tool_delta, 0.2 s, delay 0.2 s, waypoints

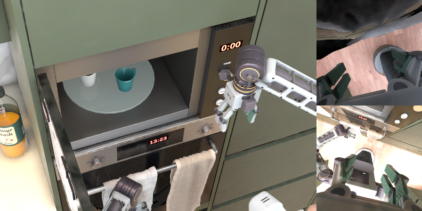R 276 1191 917, -1 100 2, 92 0 39, 78. L -26 1814 898, 0 100 0, 93 0 37, 112. Camera 2807, 4 78 63, 100 -5 0

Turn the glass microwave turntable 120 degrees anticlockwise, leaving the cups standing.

R566439539507522489428 L500500501500500500500
